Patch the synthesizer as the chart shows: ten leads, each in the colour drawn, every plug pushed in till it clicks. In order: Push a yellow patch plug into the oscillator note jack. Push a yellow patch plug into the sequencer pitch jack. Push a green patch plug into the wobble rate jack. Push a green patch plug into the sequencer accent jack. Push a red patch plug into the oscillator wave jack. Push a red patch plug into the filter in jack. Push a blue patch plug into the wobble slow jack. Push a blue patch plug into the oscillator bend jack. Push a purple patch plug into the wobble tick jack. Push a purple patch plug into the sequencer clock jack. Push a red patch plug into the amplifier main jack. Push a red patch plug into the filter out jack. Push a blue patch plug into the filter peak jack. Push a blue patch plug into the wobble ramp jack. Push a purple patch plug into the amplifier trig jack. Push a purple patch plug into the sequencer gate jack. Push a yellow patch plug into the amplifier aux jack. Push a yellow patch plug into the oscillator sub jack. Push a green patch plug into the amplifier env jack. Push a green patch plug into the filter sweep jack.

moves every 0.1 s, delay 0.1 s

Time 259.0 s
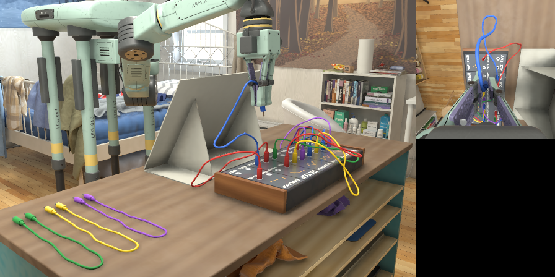C513 R530529485504600492425508566010e452497530

R540501557502500499500
R540500558
R540500557502500500500e527496509
R539500556e529494512
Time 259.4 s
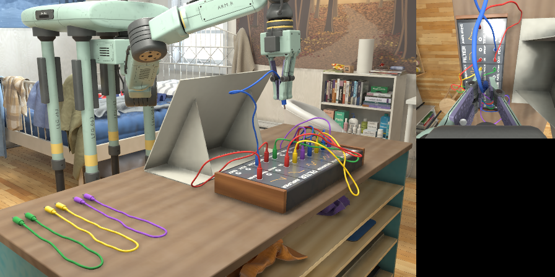C513 R547529508505600493426508566010e459498531

R540501557502500500500e531495514
R539501556e534503512
R540502557e539509512
R538512554500500502500e540511515
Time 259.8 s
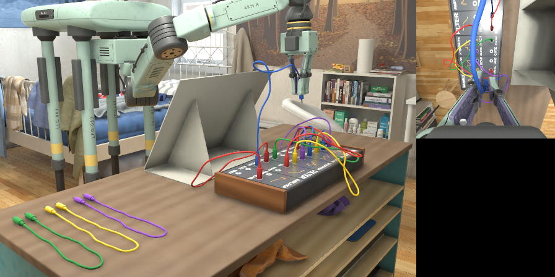C513 R563529531504600495426506567010e472496537

R534525548499500504500
R524541533496500507500
R513550518494500509500
R504545507494500508500e518513505
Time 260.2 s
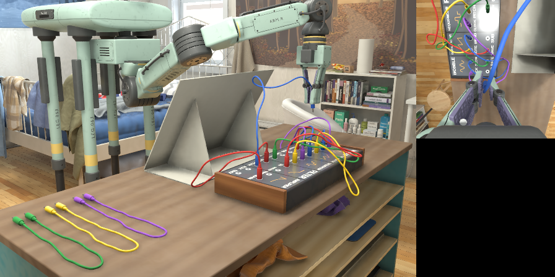C513 R575542548496600492425503566010e488502543

R500532502496500506500
R499516500498500503500
hold
hold
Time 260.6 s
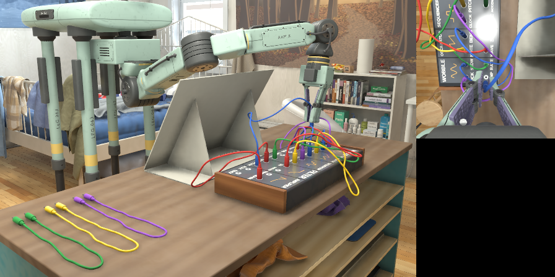C513 R575553549489598487425501566010e493506544

hold
R500500500
hold
hold
